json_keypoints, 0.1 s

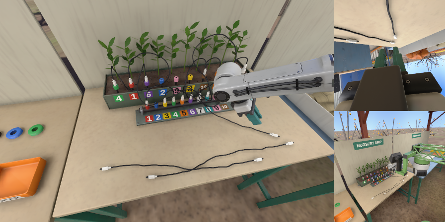R 767 -234 93, -40 -60 -70, 79 -61 7, 19. Base. Head -12 50. Camera 518 179 535, 63 -13 -77, -21 -98 0
{"arm": {"points": [815.4, -162.2, 176.9, 752.0, -221.7, 92.0, 782.8, -245.7, 94.8]}, "base": [0.0, 0.0, 0.000], "head": [-0.209, 0.872]}

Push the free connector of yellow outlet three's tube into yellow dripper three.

{"arm": {"points": [816.4, -182.1, 142.3, 748.7, -250.9, 68.4, 781.0, -272.8, 69.5]}, "base": [0.1, 0.1, 0.000]}
